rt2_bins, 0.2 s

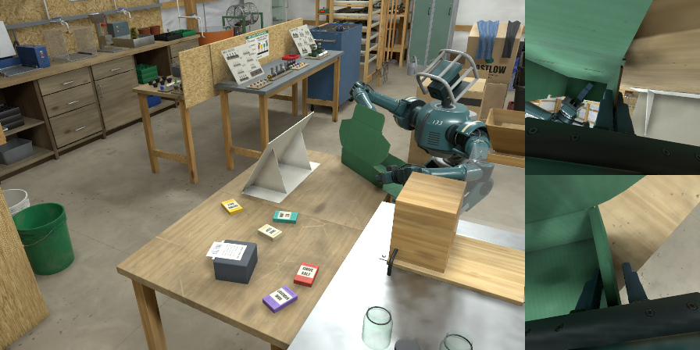R 508 -60 826, 49 -4 -87, 2 -100 5, 30. L 565 226 852, 4 -88 -46, 100 2 6, 2. Base. Camera 1579 1503 1696, -31 -83 -46, -93 37 -4

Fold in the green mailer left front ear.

0 127 129 136 136 129 127 185 128 128 128 128 128 128 255 128 128 128
